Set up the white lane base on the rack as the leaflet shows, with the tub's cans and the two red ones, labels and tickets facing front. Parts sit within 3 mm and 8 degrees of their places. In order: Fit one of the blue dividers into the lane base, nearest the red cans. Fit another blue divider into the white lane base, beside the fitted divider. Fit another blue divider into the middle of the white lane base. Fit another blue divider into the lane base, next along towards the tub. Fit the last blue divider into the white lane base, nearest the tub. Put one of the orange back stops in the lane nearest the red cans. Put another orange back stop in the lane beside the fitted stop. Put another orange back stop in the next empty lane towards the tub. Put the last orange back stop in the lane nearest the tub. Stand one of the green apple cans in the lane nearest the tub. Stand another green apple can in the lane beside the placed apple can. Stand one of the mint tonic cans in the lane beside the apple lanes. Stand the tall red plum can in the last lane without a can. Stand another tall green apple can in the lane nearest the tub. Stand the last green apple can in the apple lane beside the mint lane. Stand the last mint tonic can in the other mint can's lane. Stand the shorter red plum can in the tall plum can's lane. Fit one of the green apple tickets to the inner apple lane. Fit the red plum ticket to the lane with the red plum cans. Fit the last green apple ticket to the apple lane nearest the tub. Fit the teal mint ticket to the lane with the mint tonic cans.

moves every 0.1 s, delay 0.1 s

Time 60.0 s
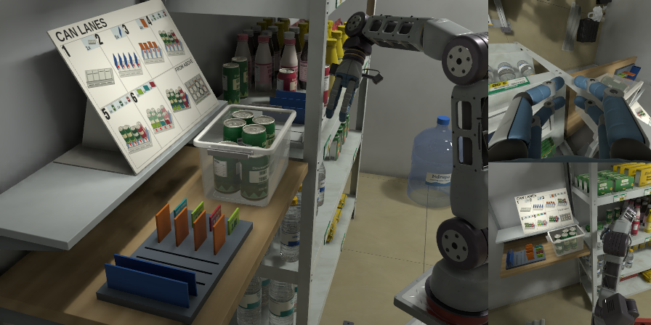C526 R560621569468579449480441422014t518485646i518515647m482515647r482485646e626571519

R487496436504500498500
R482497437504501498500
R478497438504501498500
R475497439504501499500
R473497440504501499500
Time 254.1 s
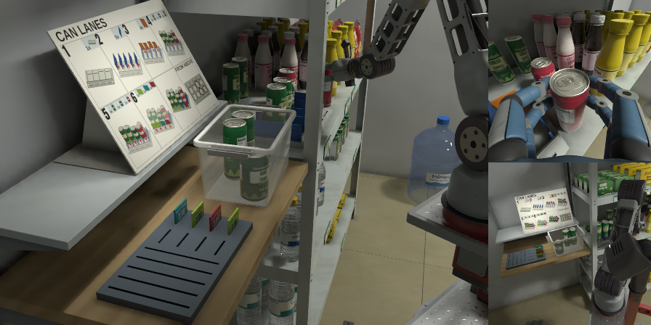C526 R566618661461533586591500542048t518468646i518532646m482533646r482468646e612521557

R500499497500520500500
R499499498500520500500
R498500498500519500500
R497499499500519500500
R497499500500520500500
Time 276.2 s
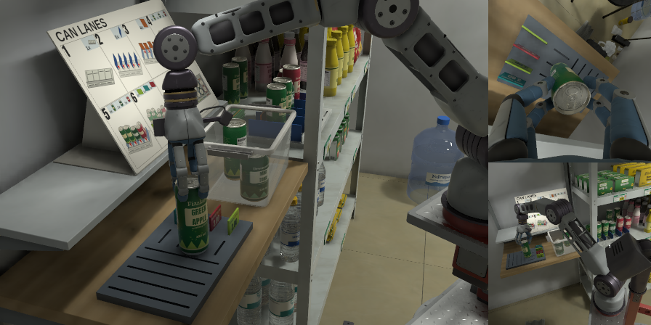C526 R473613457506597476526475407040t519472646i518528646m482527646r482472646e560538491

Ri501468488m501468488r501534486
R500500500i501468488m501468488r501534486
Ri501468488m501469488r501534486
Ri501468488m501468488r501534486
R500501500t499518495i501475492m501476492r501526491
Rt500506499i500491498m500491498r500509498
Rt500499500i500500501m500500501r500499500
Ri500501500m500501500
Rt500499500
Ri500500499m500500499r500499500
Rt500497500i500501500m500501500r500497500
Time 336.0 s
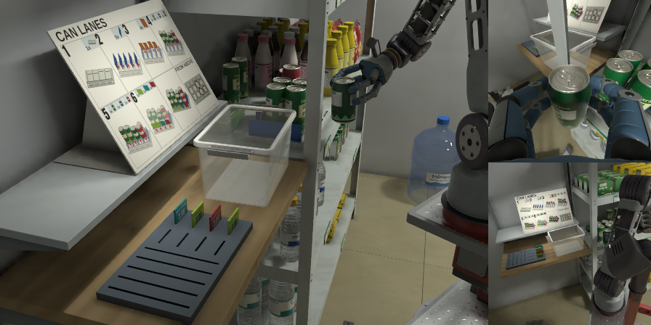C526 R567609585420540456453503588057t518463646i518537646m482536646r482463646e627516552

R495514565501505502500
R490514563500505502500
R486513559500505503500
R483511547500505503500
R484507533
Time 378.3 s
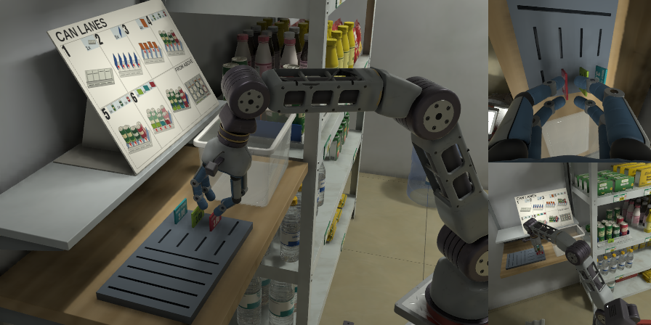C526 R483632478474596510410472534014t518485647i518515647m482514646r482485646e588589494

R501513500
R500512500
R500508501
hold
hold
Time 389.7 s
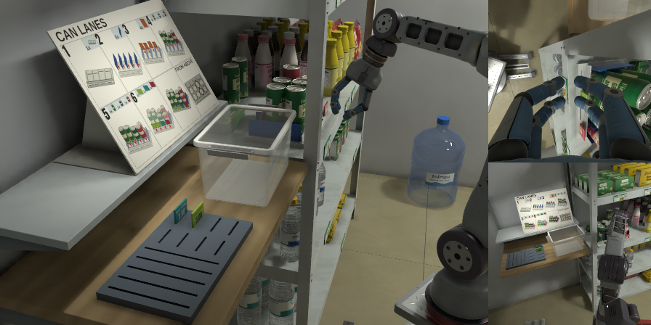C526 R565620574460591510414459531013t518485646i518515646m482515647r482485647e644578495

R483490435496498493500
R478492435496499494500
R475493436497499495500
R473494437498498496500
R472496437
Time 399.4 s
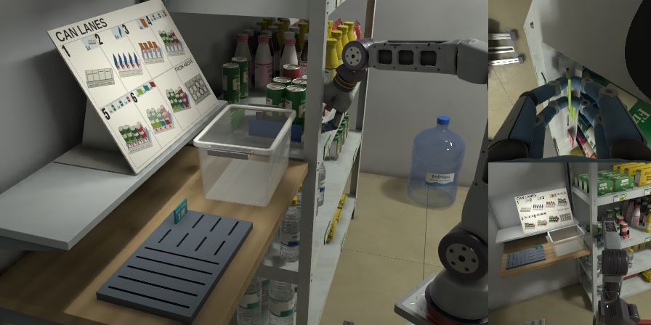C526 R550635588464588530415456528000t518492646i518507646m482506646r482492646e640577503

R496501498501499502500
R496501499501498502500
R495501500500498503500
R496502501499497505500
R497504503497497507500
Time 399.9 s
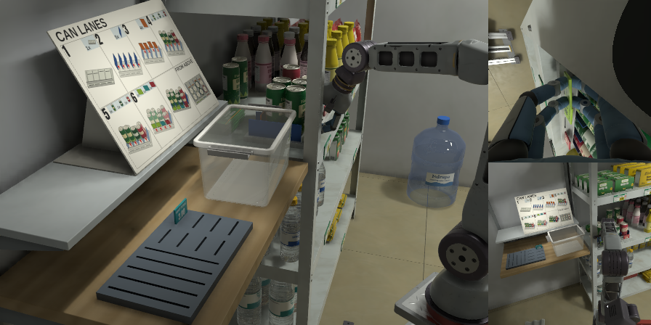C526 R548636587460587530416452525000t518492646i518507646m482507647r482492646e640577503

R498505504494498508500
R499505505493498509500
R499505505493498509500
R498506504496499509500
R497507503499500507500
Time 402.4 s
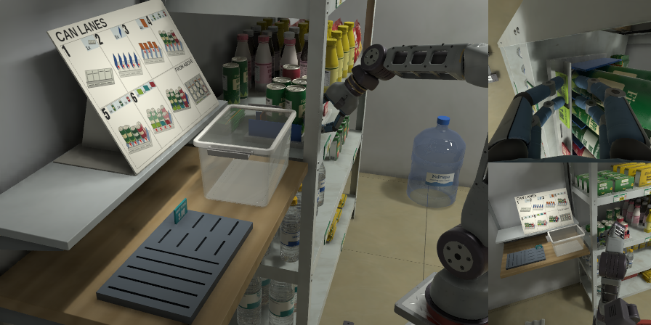C526 R550632588440577521427436525014t518485646i518515646m482515646r482485646e642578497

R534470465491498490500
R529469455490497488500
R518471449490497488500
R503473444491497488500m500501500
R491475442493497490500m500501500
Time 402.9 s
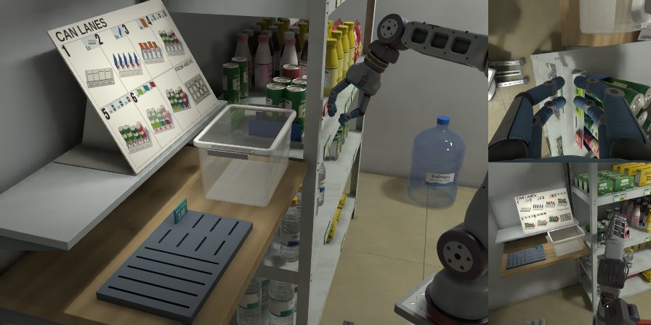C526 R563618567453588506417454531013t518485647i518515646m482514647r482486646e650579490

R480479442495498492500
R474482442496499494500
R468485443
R464487445499499499500
R460489447
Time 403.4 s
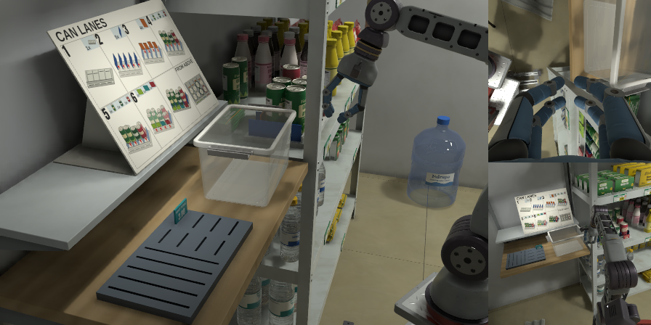C526 R551608538463593500412465532013t518485647i518515646m482515647r482486646e653579499

R458490449
R455491451500500500500
R454492451
R453493451501501501500
R455493452501501501500
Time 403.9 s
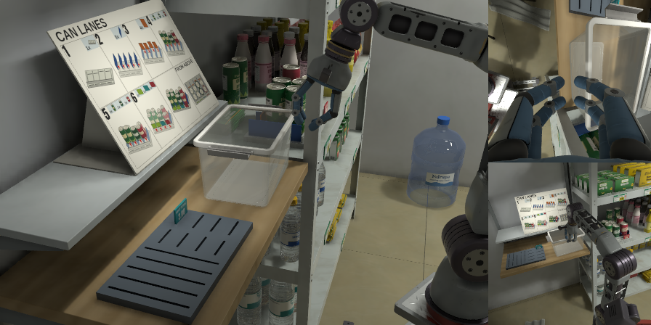C526 R530603514464593501412465532013t518485647i518515646m482515647r482486646e638577507

R455494452501501501500
R454497452501501501500
R453504454502501502500
R451511458502501502500
R450520466502501501500
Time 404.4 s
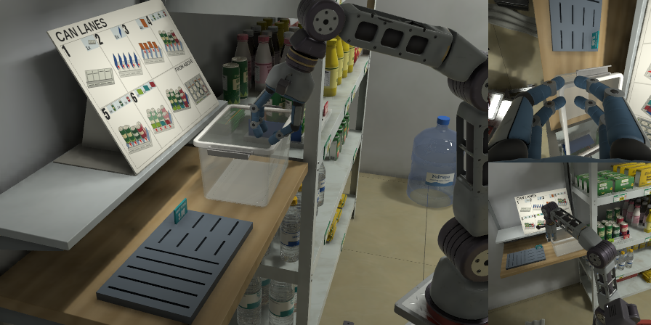C526 R506602491462592505413463532014t518485647i518515646m482515647r482486646e613580502

R448527474502502501500
R448534484503502501500
R448537492503501501500
R450540499503501501500
R454540503503501501500
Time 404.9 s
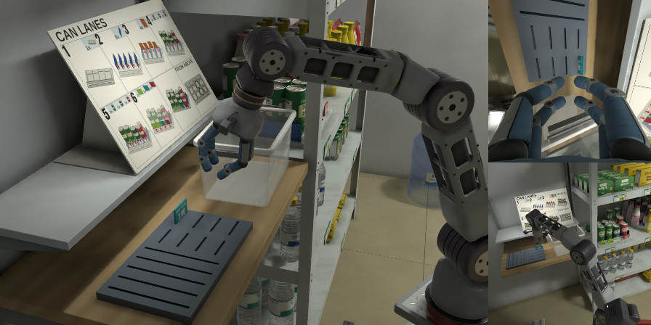C526 R483615482462592510414461533014t518485647i518515646m482515647r482485646e593586497

R464534505503501501500
R474525505502501501500
R487513503
R495506501
hold
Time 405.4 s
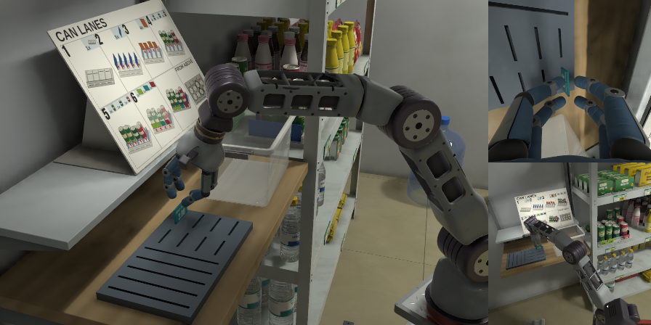C526 R466630484462591515415459533014t518485647i518515646m482515647r482486646e580594494

hold
R498504500
R496509501
R495513502
R497513502
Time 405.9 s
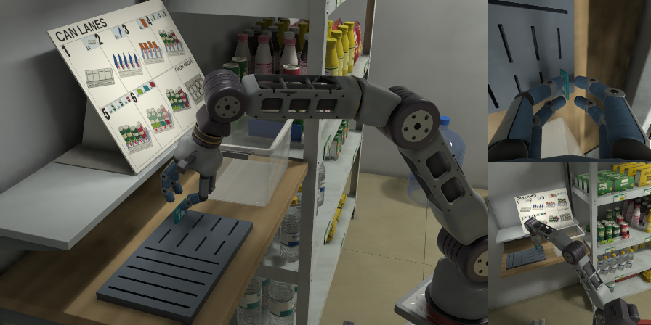C526 R465632484461591514415459533014t518485647i518515646m482515647r482486646e579594495

R498514501
R499514500
R500509500
hold
hold
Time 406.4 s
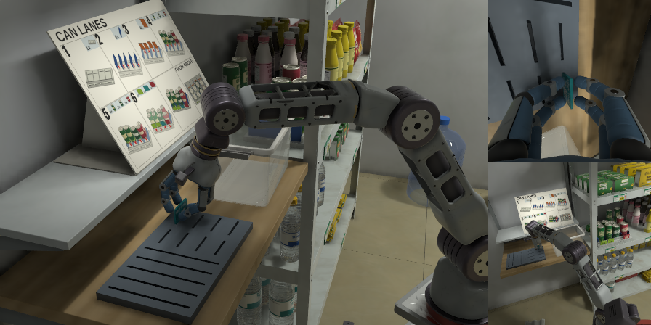C526 R464638485461591514415459533014t518485647i518515646m482515647r482486646e580594495

Rt500502500i500499500m500498500r500501500
Rt500505500i500496500m500495500r500504500
Rt500505500
Rt500505500i500496500m500495500r500505500
Rt500505500i500496500m500495500r500505500
Rt500501500i500496500m500495500r500505500
Rt500502499i500499500m500498499r500501500
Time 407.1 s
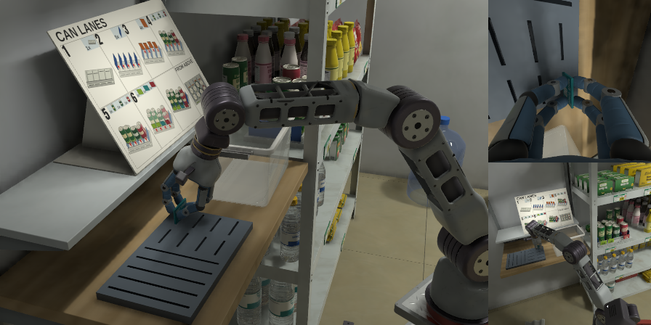C526 R464638485461591514415459533004t518491647i518511647m482510647r482490647e580594495

Rt500505497i500494497m500493496r500505497
Rt500509496i500490495m500489494r500510495
Rt500510496i500488495m500487494r500512494
R500499500i500490495
R500494500
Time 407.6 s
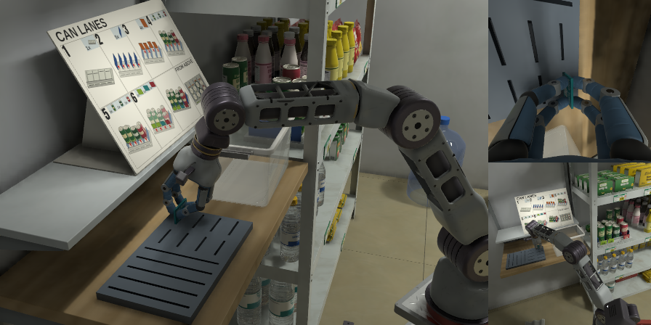C526 R464638485462591514415459533001t518492646i518509646m482509646r482492646e580594495

R500487500
R501484499
R503485499
R503491498
hold
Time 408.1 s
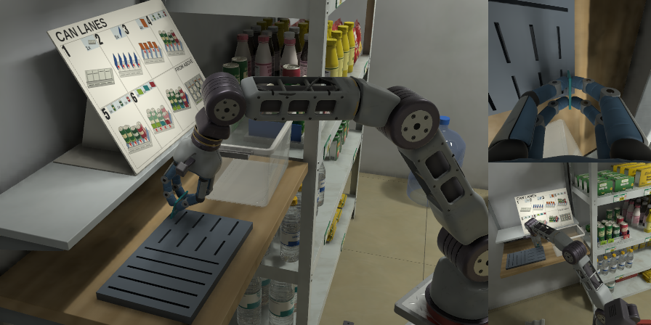C526 R465632484461591514415459533000t518493646i518508645m482507646r482492646e579594495

hold
Ri500491497m500490496
hold
R505495500t500509495i500489496m500488495r500513494
R515486498t500510495i500488495r500514494
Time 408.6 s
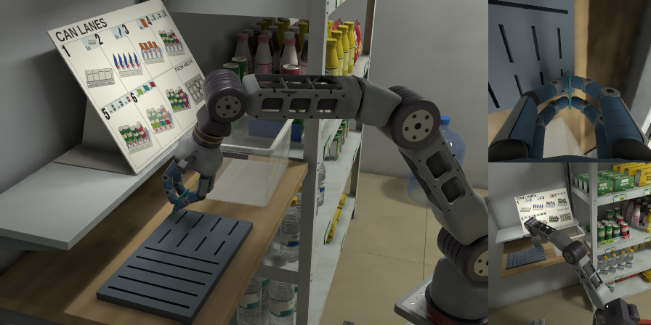C526 R465631484461591514415459533000t518493646i518508645m482507646r482492646e580594495

R530477496500499499500
R545474494500498498500
R556474494500498498500
R560475493500498498500
R561478495500498498500
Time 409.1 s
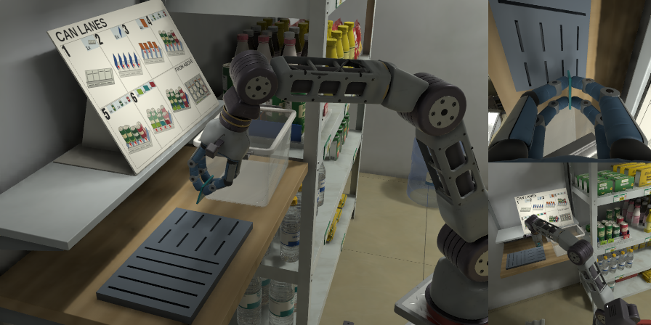C526 R482621482462592514414460531000t518493646i518508645m482507646r482492646e594586496

R562479497500498497500
R562481505
R559483514499499497500
R555487528499499497500
R549493539500499497500
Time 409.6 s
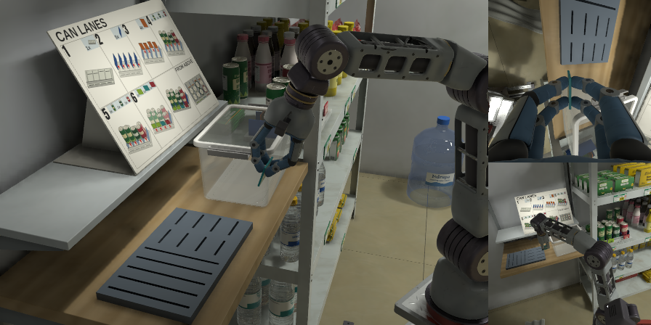C526 R513612482465593512412462529000t518493646i518508645m482507646r482492646e621578502

R543497548500499498500
R537500553500499498500
R533501556500500498500
R530503558
R529504558501501499500
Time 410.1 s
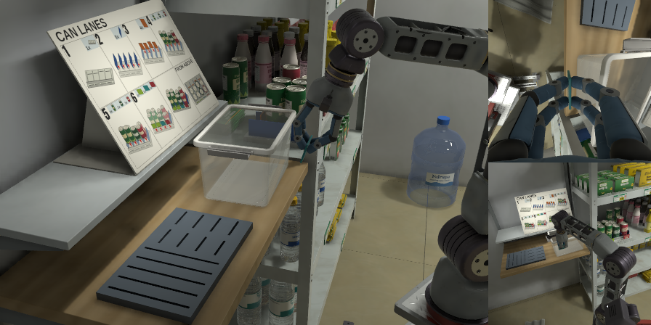C526 R534610506467594511410465528000t518493646i518508645m482507646r482492646e645578508

R528505559502501499500
R528506559
R528506559503501499500
R528507559503501499500
R527507560503502499500
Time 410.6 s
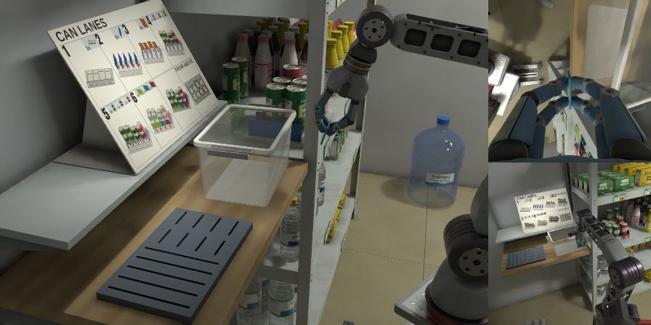C526 R549613535469594513410466528000t518493646i518508645m482507646r482492646e656579501

R525508561504502500500
R523509561504502500500
R520511561504502500500
R516512563504502500500i500489496r500514493
R511512564505502501500
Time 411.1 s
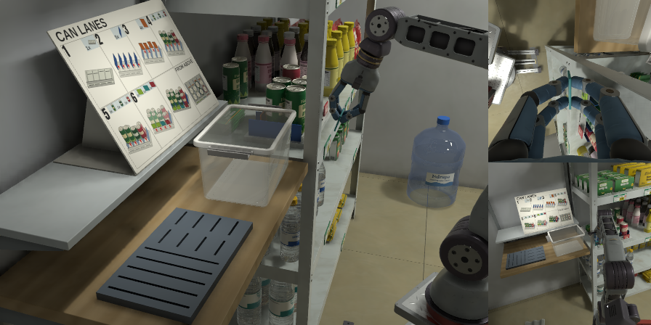C526 R563618568469593519411465529000t518493646i518508645m482507646r482492646e649579494

R507513565505501501500
R503514564504501501500
R500516565504501501500
R496517564504501502500
R493519562504501502500
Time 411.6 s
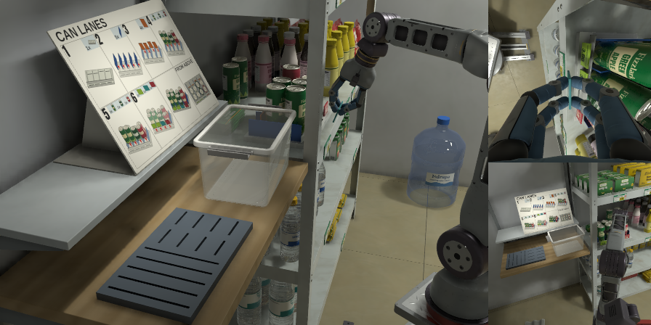C526 R567624596468592524412462528000t518493646i518508646m482507646r482492646e638577503

R490519553504501503500
R490517540
R491512525503500502500
R494507512
R498502503
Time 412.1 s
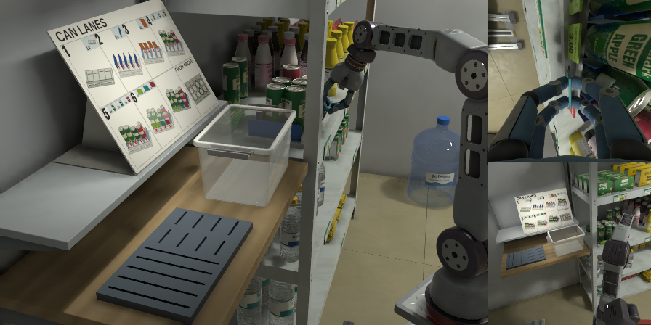C526 R563632620465589529414457526000t518493646i518508646m482507646r482492646e629578519

hold
hold
R499502500500501500500
R499504500
R499505500499501500500
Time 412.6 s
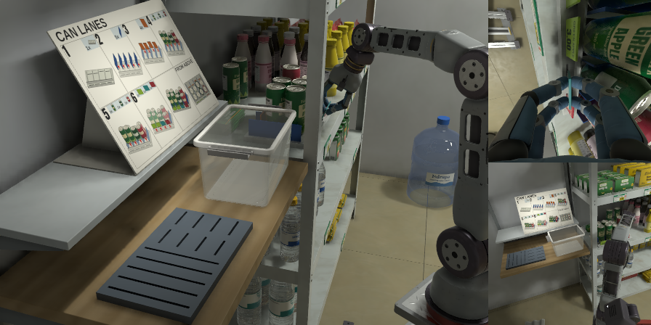C526 R563633620465589530414457527000t518493646i518508646m482507646r482492646e629578519

R500505500
R500505500m500489496r500515493
R500505499
R498503498
R497502497
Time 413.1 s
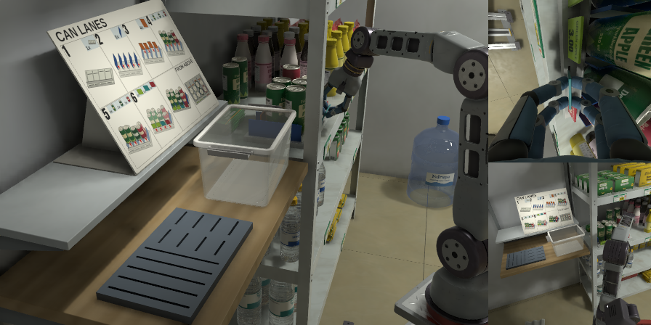C526 R563635620465589529414457527000t518493646i518508646m482507646r482492646e629578519

R496502496501499501500
R496501497
R496500498500499501500
R495500500500498501500
R495501501500497503500
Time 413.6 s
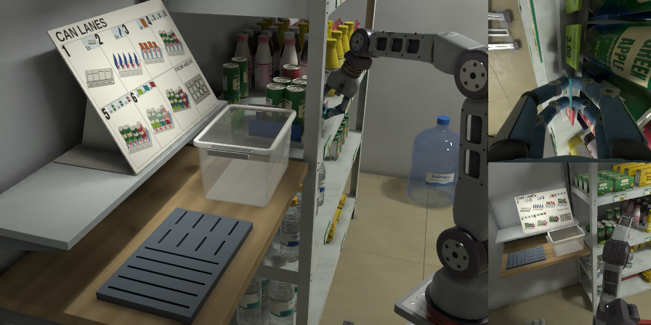C526 R561635619463588529414456526000t518493646i518508646m482508646r482493646e629578518

R495502501499497505500
R497503503496498507500i500488495m500487494r500513493
R498504504494498508500
R499505505493498509500
R499506505493498510500
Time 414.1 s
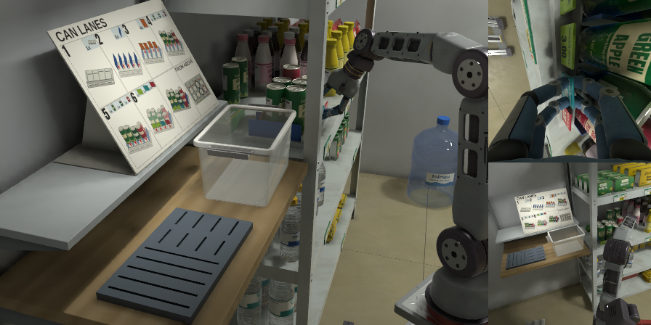C526 R559637620452585522418448525000t518493646i518510647m482509647r482493645e629578521

R498507504496498510500i500486493m500485493r500513494
R498507503499499508500
R497505502501500505500
hold
hold
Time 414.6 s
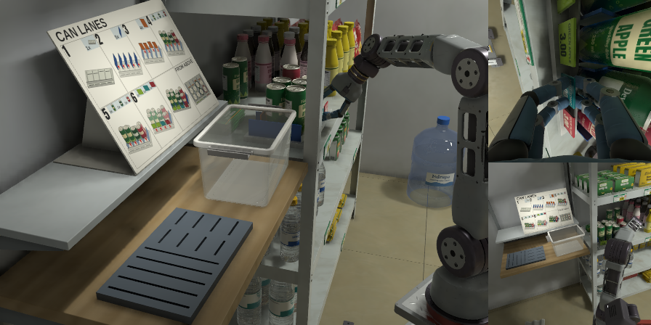C526 R559639621444581519424441526001t518494646i518511647m482510647r482492645e629578522

R499501500501499505500
R501501500503499508500t500506497i500488494m500488494r500510496
R501501500503499507500t500502499i500496498m500496498r500504499
Rt500499500i500501500m500501500r500499500
hold
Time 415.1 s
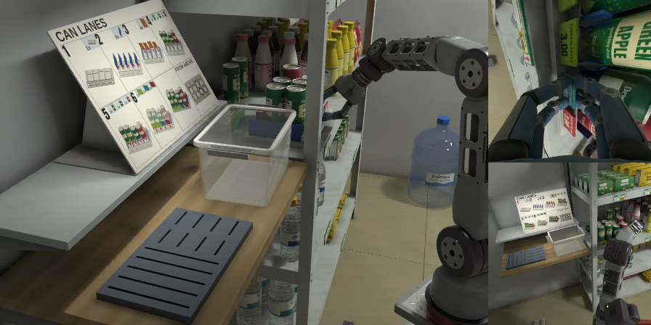C526 R560639621439576521428435524002t518493646i518512647m482511648r482491645e630578521

R499500501500500501500t500499500r500499500
Rt500499500i500500499m500500499r500499500
Rt500497500i500502499m500503499r500496500
Rt500493500i500504499m500506499r500492501
Rt500491501i500504499r500492501
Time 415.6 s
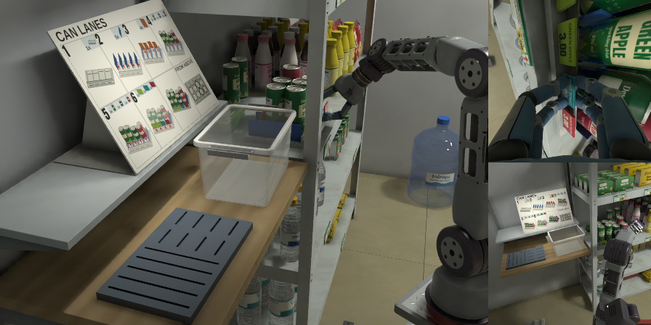C526 R559639621438576521428435524009t518489646i518515647m482514647r482488645e630578521

Rt500494501i500502500m500503500r500495502
R500499500t500498501m500500499r500499501
R500492500i500499500m500499500r500501501
R501483500t500498500i500502500m500502500r500499500
R508477499501498503500t500494500i500506500m500506500r500495500
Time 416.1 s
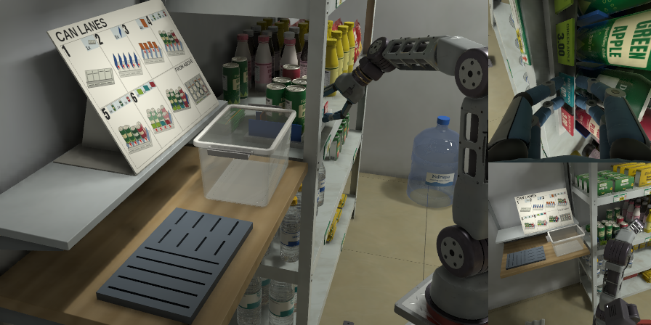C526 R559636621438576521428435524017t518484647i518517647m482517647r482483646e631578520

R518477498501496507500t500491500i500509500m500509500r500491500
R535479495502492513500t500489500i500511500m500511500r500489500
R549482493503490518500t500489500i500512500m500512500r500488500
R556483492504489520500t500488500i500512500m500512500r500488500
R555484491504489520500t500488500i500512500m500512500r500487500
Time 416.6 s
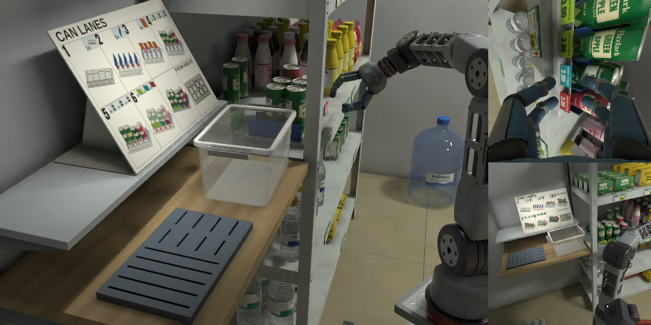C526 R577625618420559515443419512047t518468647i518531647m482531647r482469647e635577516

R545488493504490517500t500489500i500512500m500512500r500488500
R532492495503493512500
R516496497501496507500
hold
hold
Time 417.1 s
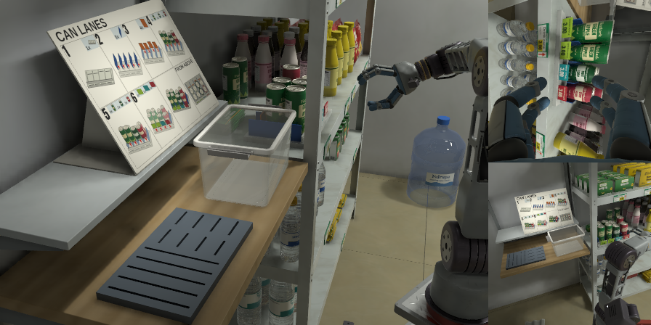C526 R591621615410542509458409504069t518458647i518543647m482542647r482458647e637578518

R500501500
hold
hold
hold
hold
